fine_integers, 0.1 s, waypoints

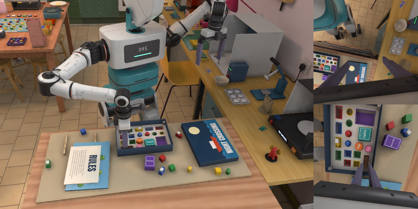R 431 -241 69, 1 0 -100, 92 -38 1, 19. L 337 285 335, 0 0 -100, 0 100 0, 128. Base. Camera 1193 -567 931, -67 43 -61, 51 86 5
43145,-24058,6904,26098,17435,101,1912,33703,28462,33514,5,-31409,12,12800,0,0,0

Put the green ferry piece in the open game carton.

41663,-30168,9898,27942,14399,23,3012,33697,28357,33553,4,-31417,6,12800,-2,0,-5
